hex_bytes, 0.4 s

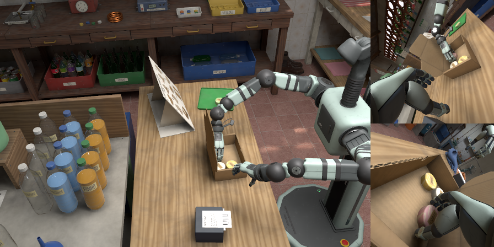R 103 1228 1177, -12 99 -2, 10 -1 -100, 64, tips 12 1 105, 18 77 105, 4 78 105, -11 77 102. L 186 1076 894, -21 97 13, 62 24 -75, 61, tips 12 -2 105, 18 -76 105, 3 -76 105, -11 -76 102. Base. Camera 2069, -3 65 76, 100 5 0

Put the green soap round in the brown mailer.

7D57EE5C280080080029B7FD7EF8017F681C8017F38078007FF8238018008008008008008003DD800800800800800800800800800800800800800800800
